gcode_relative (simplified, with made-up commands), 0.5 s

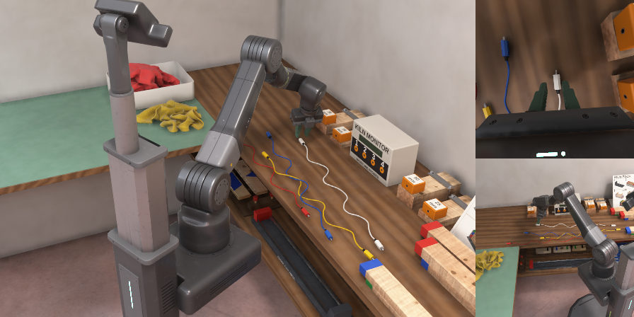R 737 163 869, 18 29 -94, 84 -54 -1, 27. Base. Camera -846 -958 1944, 63 57 -52, 67 -74 0

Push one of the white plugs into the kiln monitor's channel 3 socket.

G91 G1 X0.9 Y-1.6 Z0.0
